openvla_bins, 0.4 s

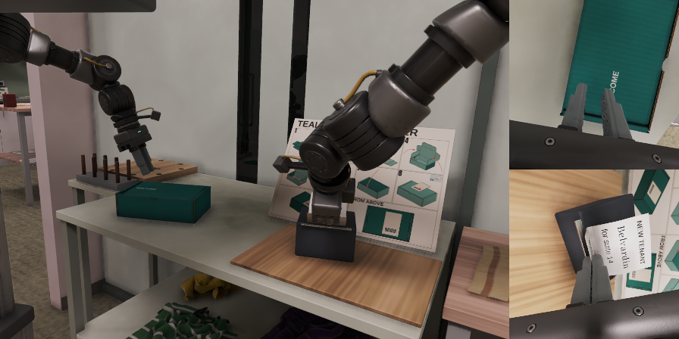R 142 92 723, 13 61 78, 19 -79 58, 0. L -307 -1 1055, 35 92 20, -18 27 -95, 20. Base. Camera 350, 3 -98 -22

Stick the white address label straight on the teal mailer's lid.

133 94 138 128 128 128 0 128 128 128 128 128 128 46 128 128 128
